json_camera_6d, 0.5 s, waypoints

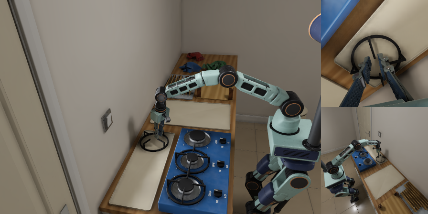R -11 160 1570, -6 81 59, -69 39 -61, 21. Base. Camera 1886, -5 -86 -51
{"arm": {"position": [-0.011, 0.160, 1.570], "rotation": [0.717, 0.441, -0.539, -0.695, 0.389, -0.605], "gripper": 0.021}, "base": [0.000, 0.000, 0.000]}

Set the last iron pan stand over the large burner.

{"arm": {"position": [-0.009, 0.184, 1.584], "rotation": [0.717, 0.440, -0.540, -0.694, 0.390, -0.605], "gripper": 0.021}, "base": [0.000, 0.000, 0.000]}
